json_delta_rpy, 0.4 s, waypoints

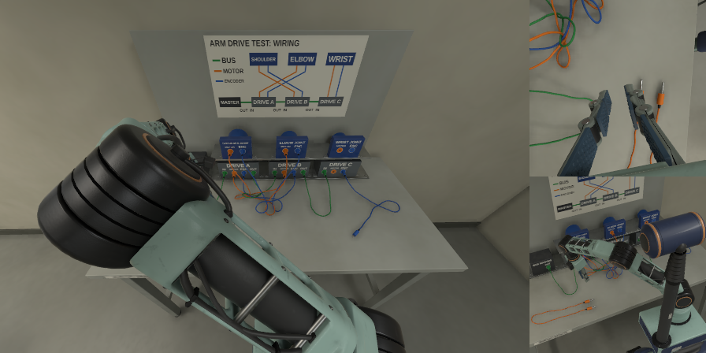R 420 347 156, 7 -25 -96, -94 -34 2, 25. Base. Camera 3 139 663, 74 3 -67, 4 -100 0

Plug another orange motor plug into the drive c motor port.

{"arm": {"position": {"x": -52.8, "y": 20.2, "z": -96.3}, "rotation": {"roll": -2.6, "pitch": -2.3, "yaw": -18.2}}}
